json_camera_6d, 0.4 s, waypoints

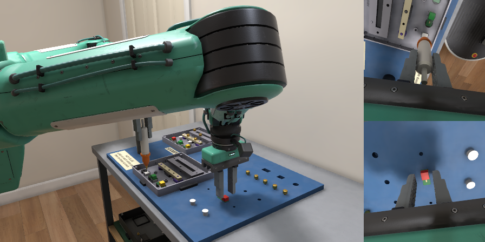R 111 175 774, 5 96 29, -86 19 -48, 27. L -112 41 902, 6 96 28, -78 22 -58, 23. Base. Camera 438, -5 -96 -28
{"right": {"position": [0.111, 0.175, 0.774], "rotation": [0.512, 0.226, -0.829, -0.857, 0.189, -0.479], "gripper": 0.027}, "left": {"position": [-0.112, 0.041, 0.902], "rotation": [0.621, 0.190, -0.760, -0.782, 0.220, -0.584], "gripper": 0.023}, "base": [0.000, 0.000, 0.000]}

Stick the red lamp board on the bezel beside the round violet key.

{"right": {"position": [0.110, 0.188, 0.778], "rotation": [0.504, 0.219, -0.835, -0.862, 0.186, -0.472], "gripper": 0.027}, "left": {"position": [-0.112, 0.050, 0.906], "rotation": [0.628, 0.181, -0.757, -0.776, 0.220, -0.591], "gripper": 0.000}, "base": [0.000, 0.000, 0.000]}
